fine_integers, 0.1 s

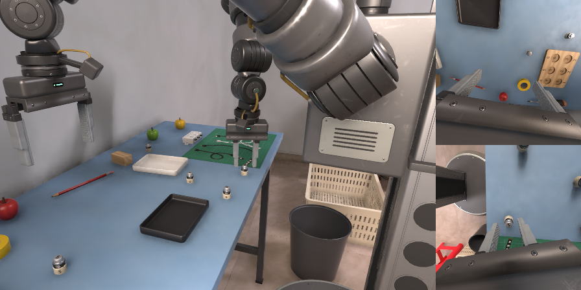R 308 10 38, 0 0 -100, 91 42 0, 40. L 507 414 192, 0 0 -100, 0 100 0, 110. Base. Camera 58 728 370, 40 -85 -35, -91 -42 0
30761,989,3801,-16972,-26437,-25,3995,50682,41389,19239,5,-31415,3,11000,0,0,0

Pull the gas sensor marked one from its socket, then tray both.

30773,1005,2688,-16951,-26453,-55,3351,50722,41395,19210,5,-31413,1,11000,-1,0,0
